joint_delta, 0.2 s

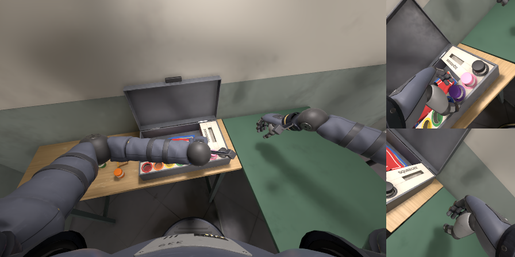R joints 55 73 -72 110 61 -43 23, 512 -318 148, 0 0 -100, 93 36 0, 20, tips 15 29 124, 21 65 125, 4 64 125, -13 65 121, -28 66 109. L joints 57 15 -91 112 20 -94 90, 429 -38 105, 0 0 -100, -100 7 0, 53, tips 15 -13 124, 24 -81 125, 6 -81 125, -10 -41 66, -21 -39 59. Torso joints 811. Base. Head 0 52. Camera 125 0 675, 62 0 -79, 0 -100 0

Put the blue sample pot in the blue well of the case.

R500499500500499500501501t500500500i500500500m500501500r500500500l500500500 L517516511529521485498501t500501500i500500500m500500500l500500500 B500500500 E499500
